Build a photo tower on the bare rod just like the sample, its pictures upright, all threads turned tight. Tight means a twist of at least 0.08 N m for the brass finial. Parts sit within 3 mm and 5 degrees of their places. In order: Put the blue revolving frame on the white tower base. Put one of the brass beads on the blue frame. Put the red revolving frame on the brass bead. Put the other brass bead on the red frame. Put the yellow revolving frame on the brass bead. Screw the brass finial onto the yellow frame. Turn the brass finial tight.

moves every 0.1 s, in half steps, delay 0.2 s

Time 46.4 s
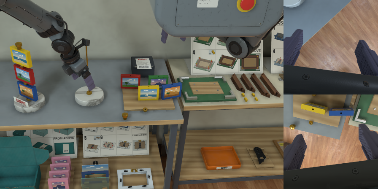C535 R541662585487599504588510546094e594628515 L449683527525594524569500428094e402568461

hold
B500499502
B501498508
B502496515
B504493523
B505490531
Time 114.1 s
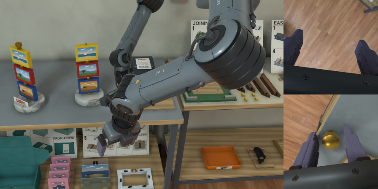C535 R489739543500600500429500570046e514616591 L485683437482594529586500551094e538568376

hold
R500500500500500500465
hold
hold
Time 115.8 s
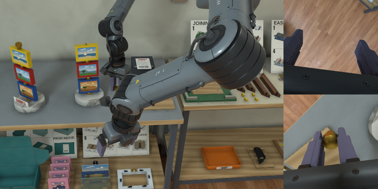C535 R480705551499600500407499538027e502598609 L485683437482594530586500551094e538568376

R463414528500462500500
R459418531500462500500
R454422537500464500500
R448428542500464500500
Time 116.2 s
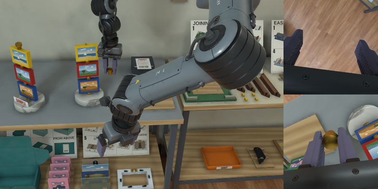C535 R472686557500600500400500510027e498584616 L485683436482594530586500551094e538568376

R445432545502462500500
R441436547502462500500
R437442549500464500500
R437450551500464498500
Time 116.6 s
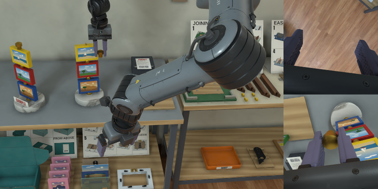C535 R462672565499600500401500485027e496571622 L485683437482594530586500551094e538568376

R441462549500466500500
R446474542500472500500
R463486530500480500500
R476492519500488502500e493480495
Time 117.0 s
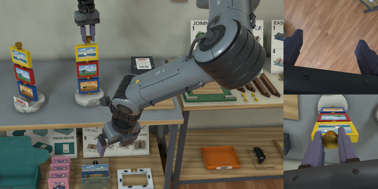C535 R447660577500600500410500456027e495562623 L485683437482594529586500551094e538568376

R487496510
R494498505500498500500
R500500500
hold
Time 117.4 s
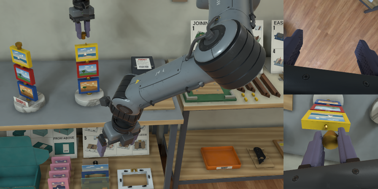C535 R442658581499600500414499449027e494558622 L485683437482594529586500551094e538568376

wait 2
R502502500
R506506501e496494498
R510510501e496490498
R510512501500502500500e496496498
R508516501
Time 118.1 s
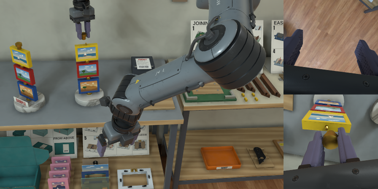C535 R442659581500600500414500449027e494558622 L485683437482594529586500551094e538568376

R506516501
R502512500
R500508500
R500504500
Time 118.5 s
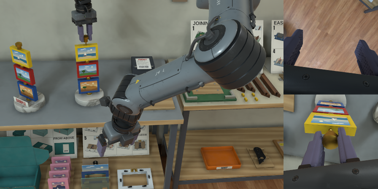C535 R445663581500600500413500450027e494558622 L485683437482594529586500551094e538568376

R500502500
hold
hold
hold
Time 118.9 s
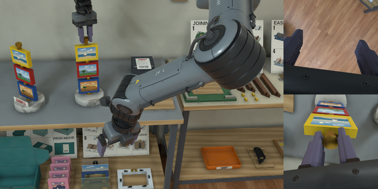C535 R445664581500600500413500450027e494559622 L485683437482594529586500551094e538568376

R500500500
R500502500
R500504500
R500506500
R500506500
R500500500
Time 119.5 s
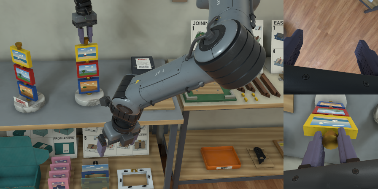C535 R445664581500600500413500450027e494559622 L485683437482594529586500551094e538568376

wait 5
R500500500500524500500
R500500500500550500500
R500500500500574500500
R500500500500592500500
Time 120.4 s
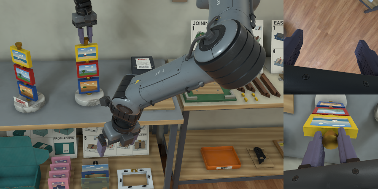C535 R444665581500600500410500456027e494560622 L485683437482594529586500551094e538568376

R500500500500598500500
R500500500500600500500
R500500500500602500500
R500500500500602498500
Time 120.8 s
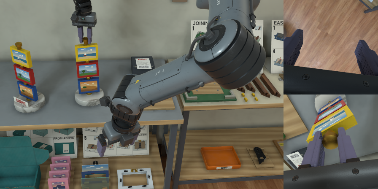C535 R444665581500600500402500520027e496564623 L485683437482594529586500551094e538568376

R500500500500600500500
R500500500500602500500e504514502
R498500500500602500500e500498500
R500500500500600500500
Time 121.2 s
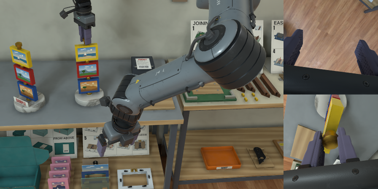C535 R444665581500600500444500583027e497569624 L485683437482594529586500551094e538568376

R500500500500600500500e500500500
R500500500500602500500
R500500500500602500500e500502500
R500500500500602500500e500496502
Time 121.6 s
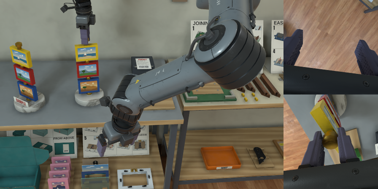C535 R444665581500600500517500598027e497570624 L485683437482594529586500551094e538568376

R500500500500600500500
R500500500500600500500e500500500
R500500500500602500500
R500500500500602500500e500500500
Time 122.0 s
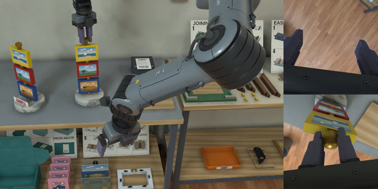C535 R444665581500600500575500566027e498571624 L485683437482594529586500551094e538568376

R500500500500602500500e500500500
R500500500500600500500e500500500
R500500500500600500500e500496502
R500500500500602500500e498494500
